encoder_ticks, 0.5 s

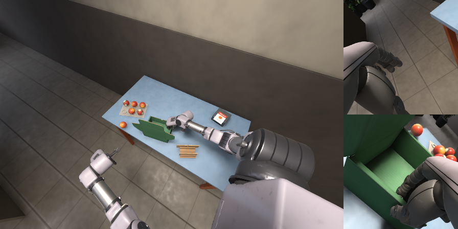R joints -4 26 77 50 -42 -38, 417 -428 68, 0 -1 -100, 94 34 0, 4, tips 16 37 124, 21 57 126, 5 55 125, -12 42 56, -28 39 51. L joints 29 -17 59 159 52 -169, 623 -7 191, 0 0 -100, -100 0 0, 96, tips 15 12 123, 26 -105 124, 5 -106 125, -16 -106 122, -40 -102 103. Torso joints 701. Base. Head -60 58. Camera 195 -59 980, 27 -45 -85, -86 -51 0
2002,2349,2927,2617,1564,1610,4,16,37,124,21,57,126,5,55,125,-12,42,56,-28,39,51,2373,1856,2719,3853,2642,125,96,15,12,123,26,-105,124,5,-106,125,-16,-106,122,-40,-102,103,701,0,0,2048,1371,2712

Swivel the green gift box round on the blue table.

2069,2384,2838,2760,1490,1399,0,16,37,124,21,57,125,5,55,124,-12,43,57,-28,39,51,2373,1856,2720,3853,2642,124,96,15,12,123,26,-105,124,5,-106,125,-16,-106,122,-40,-102,103,701,0,0,2048,1371,2712
